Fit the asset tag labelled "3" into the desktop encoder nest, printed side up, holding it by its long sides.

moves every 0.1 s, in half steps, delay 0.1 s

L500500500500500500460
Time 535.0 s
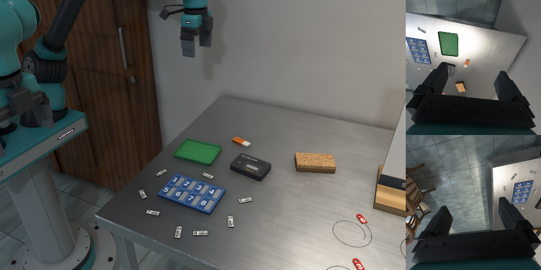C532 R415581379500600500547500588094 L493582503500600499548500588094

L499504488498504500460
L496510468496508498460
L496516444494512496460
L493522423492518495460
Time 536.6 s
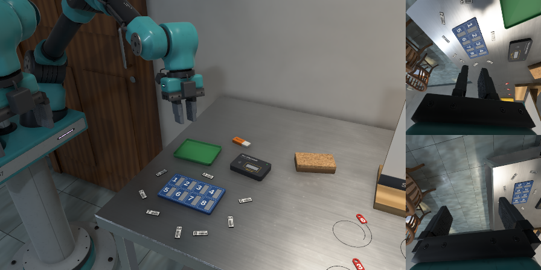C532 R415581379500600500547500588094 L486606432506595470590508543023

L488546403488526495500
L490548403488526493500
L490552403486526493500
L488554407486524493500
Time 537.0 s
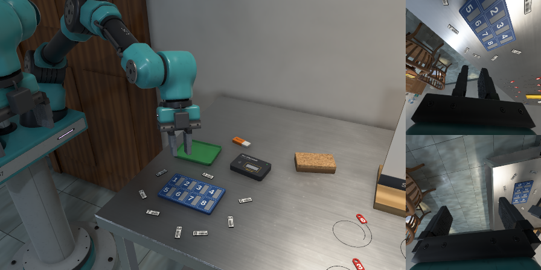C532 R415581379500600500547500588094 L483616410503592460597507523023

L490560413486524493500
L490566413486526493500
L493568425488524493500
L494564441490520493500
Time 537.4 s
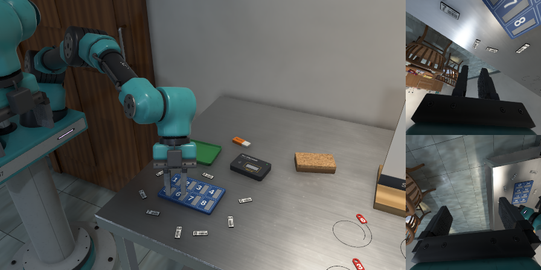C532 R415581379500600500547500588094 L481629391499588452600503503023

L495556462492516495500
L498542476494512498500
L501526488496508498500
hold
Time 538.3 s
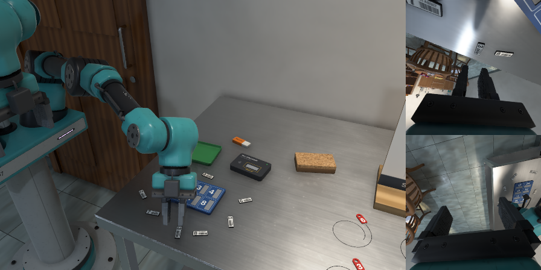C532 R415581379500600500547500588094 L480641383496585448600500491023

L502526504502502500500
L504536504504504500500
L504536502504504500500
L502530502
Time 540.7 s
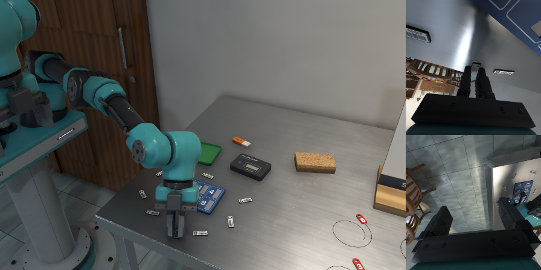C532 R415581379500600500547500588094 L480651384494587450599500489013

hold
L500500500500500500505
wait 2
L502484504
L505466510
L516452525500492500500
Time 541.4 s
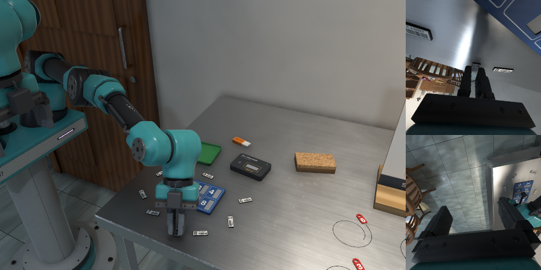C532 R415581379500600500547500588094 L481648385494587450599500489012

L529452540500480500500
L544454555500472500500
L552466562500468500500
L558474566500464500500
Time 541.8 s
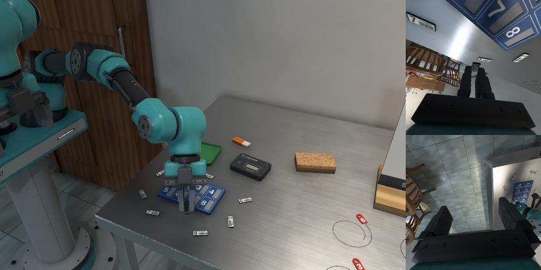C532 R415581379500600500547500588094 L488639394502587450600500505012

L560480568500464500500
L562486566500464500500
L564490566502464500500
L564494566502464500500
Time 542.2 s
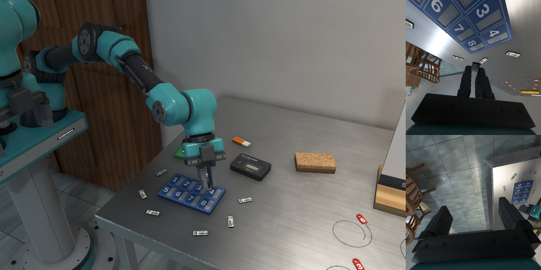C532 R415581379500600500547500588094 L502635409515587452595501532012

L564496568500464498500
L564500566500464498500
L566500566500464500500
L564504564500466500500
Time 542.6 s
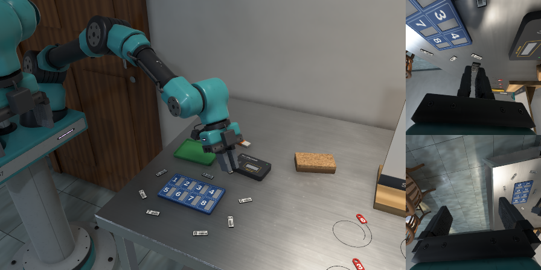C532 R415581379500600500547500588094 L516634424528587459582501557012

L564504564500466500500
L558504558500468500500
L551506549500472498500
L538506537502480498500
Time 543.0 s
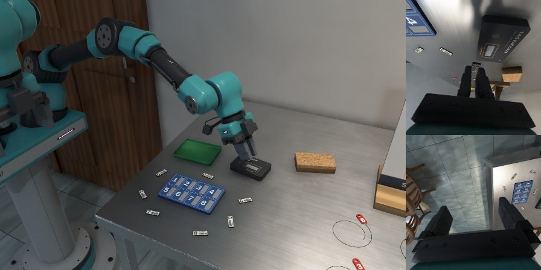C532 R415581379500600500547500588094 L529635437537587467566501575012

L528506526502486500500
L513500511500492500500
hold
hold
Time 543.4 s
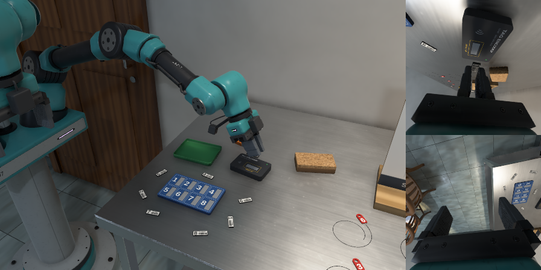C532 R415581379500600500547500588094 L534636442540587471558500581012

hold
L498510500
L496522500
L496534500
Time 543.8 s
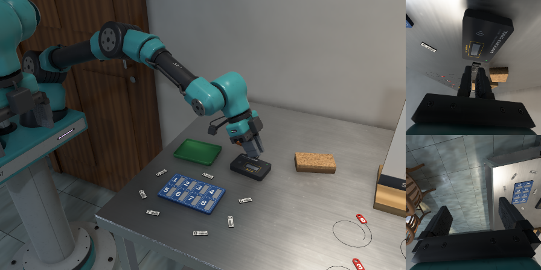C532 R415581379500600500547500588094 L534637442540587471558500581012

L498540498
L498536498
L500524498
L500510498
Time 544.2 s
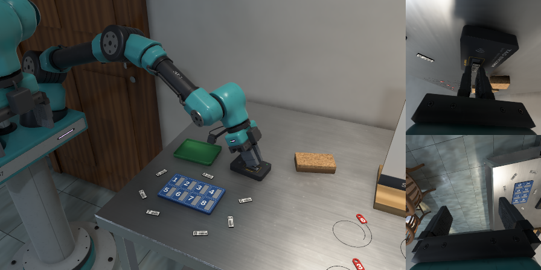C532 R415581379500600500547500588094 L534645441540587471558500581012

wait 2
L500500500
hold
L502502500
L504504498500502500500
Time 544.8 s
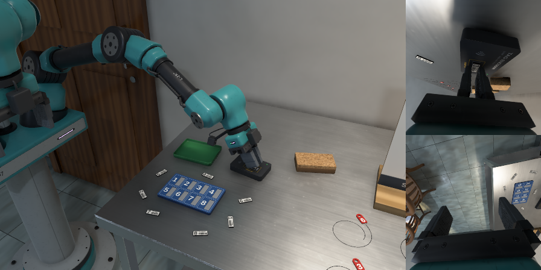C532 R415581379500600500547500588094 L534646441540587471558500581012

hold
L502504498
L502504498
L502504498
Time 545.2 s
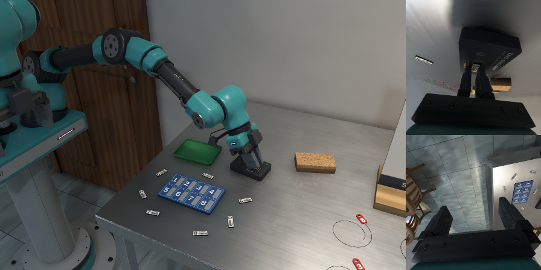C532 R415581379500600500547500588094 L534646441540587470559500581012

L502506498
hold
hold
L500500500
hold
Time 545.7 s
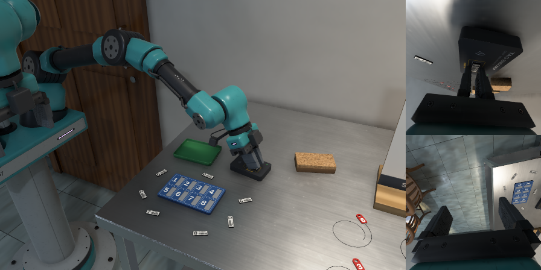C532 R415581379500600500547500588094 L535646441540587471559500581012

hold
hold
hold
L500500500500500500511
hold
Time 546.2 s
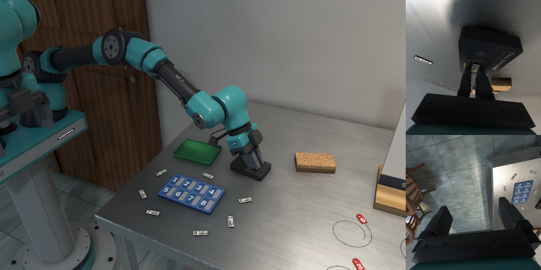C532 R415581379500600500547500588094 L535646441540587470559500581012

hold
hold
L500498500
L500488500
L498472502
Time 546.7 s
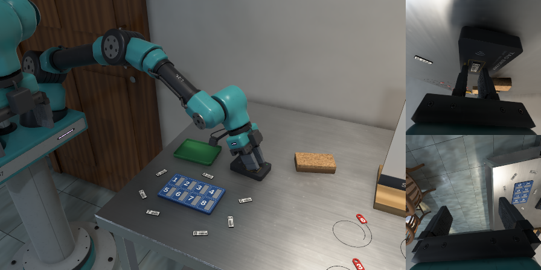C532 R415581379500600500547500588094 L535646441540587470559500581023

L488448507
L477428517
L464424526
L458434531
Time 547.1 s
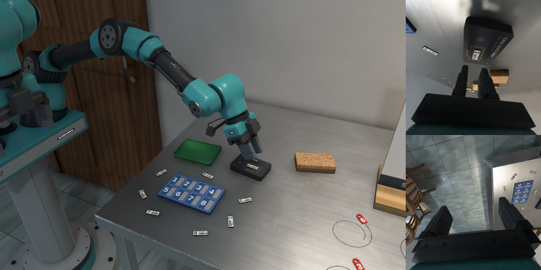C532 R415581379500600500547500588094 L532636443540587470559500581023

L462454526
L473470518
L487488509
hold
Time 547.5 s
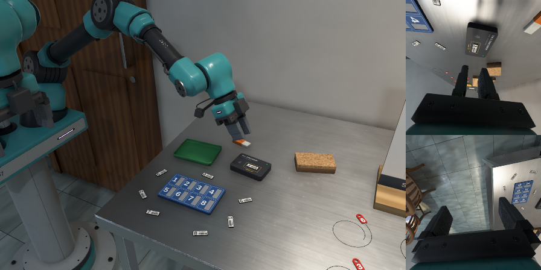C532 R415581379500600500547500588094 L524625448540587470559500581023

hold
L500500500
hold
hold
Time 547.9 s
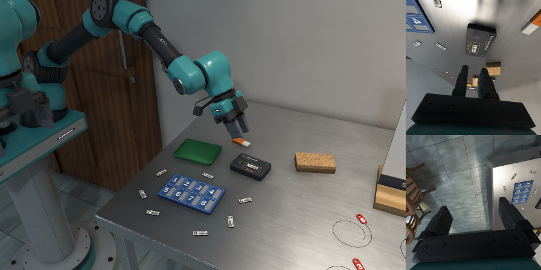C532 R415581379500600500547500588094 L524624449540587470559500581023

hold
hold
hold
hold
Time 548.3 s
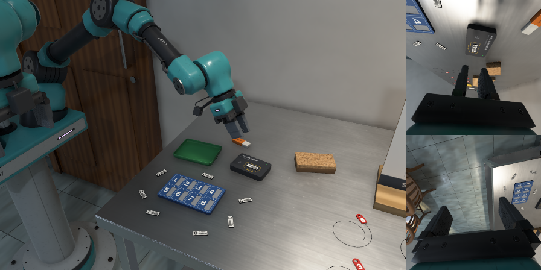C532 R415581379500600500547500588094 L524624449540587470559500581023

hold
hold
hold
hold
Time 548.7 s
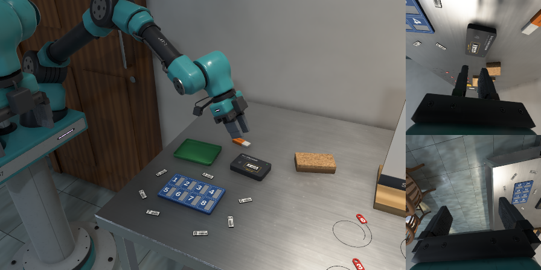C532 R415581379500600500547500588094 L524624449540587470559500581023

done
